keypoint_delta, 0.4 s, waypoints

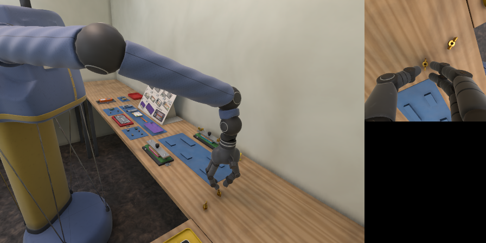R 187 557 649, -1 100 0, -100 -1 -8, 18, tips 0 -21 177, 15 19 178, -15 20 178. Base. Camera 1422, 2 41 91, 100 -5 0

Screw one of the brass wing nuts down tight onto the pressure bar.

R499536499504500500495500499t500500500i500500500m500500500 B500500500
